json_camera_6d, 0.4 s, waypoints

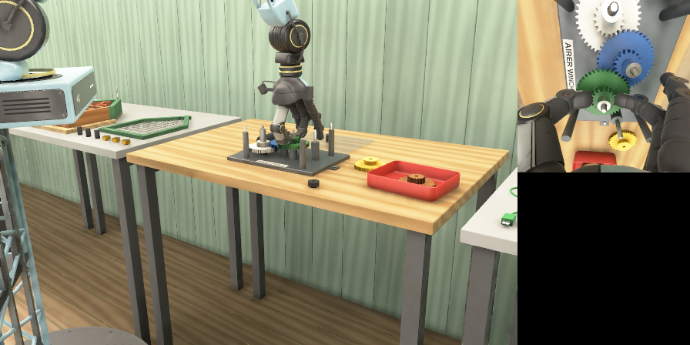R 93 -87 1324, 5 94 33, 60 -29 74, 30, tips 0 -28 158, 30 96 176, 0 25 160, -30 95 176. Base. Camera 387, -3 -95 -30
{"arm": {"position": [0.093, -0.087, 1.324], "rotation": [-0.798, -0.158, 0.582, 0.600, -0.295, 0.744], "gripper": 0.030, "thumb": [0.000, -0.028, 0.158], "index": [0.030, 0.096, 0.176], "middle": [0.000, 0.025, 0.160], "ring": [-0.030, 0.095, 0.176]}, "base": [0.000, 0.000, 0.000]}

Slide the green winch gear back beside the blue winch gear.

{"arm": {"position": [0.093, -0.087, 1.324], "rotation": [-0.798, -0.157, 0.582, 0.600, -0.295, 0.744], "gripper": 0.033, "thumb": [0.000, -0.029, 0.158], "index": [0.030, 0.095, 0.176], "middle": [0.000, 0.027, 0.160], "ring": [-0.030, 0.095, 0.176]}, "base": [0.000, 0.000, 0.000]}
